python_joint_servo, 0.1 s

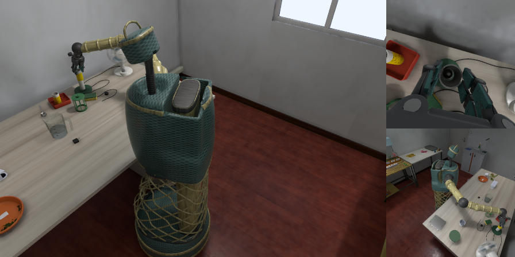R joints 111 60 57 74 88 61 -137, 904 -654 196, 36 -19 -91, -46 -89 0, 47. Torso joints 601. Base. Camera -405 1167 1350, 16 -74 -65, -98 -20 0
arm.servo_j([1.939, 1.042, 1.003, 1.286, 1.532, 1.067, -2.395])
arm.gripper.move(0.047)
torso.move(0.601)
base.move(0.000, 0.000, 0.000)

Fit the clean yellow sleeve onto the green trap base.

arm.servo_j([1.914, 1.040, 0.994, 1.285, 1.526, 1.034, -2.384])
arm.gripper.move(0.046)
